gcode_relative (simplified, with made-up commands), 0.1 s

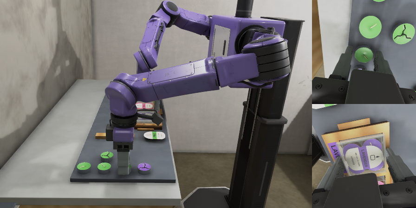R 440 135 51, 0 0 -100, 100 -4 0, 84. L 508 450 35, 0 0 -100, -4 -100 0, 45. Base. Camera 494 1081 454, -10 -93 -36, -100 9 4

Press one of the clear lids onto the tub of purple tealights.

T1 G91 G1 X-0.5 Y0.4 Z0.0 A0.0 B0.0 C0.0 S76.0
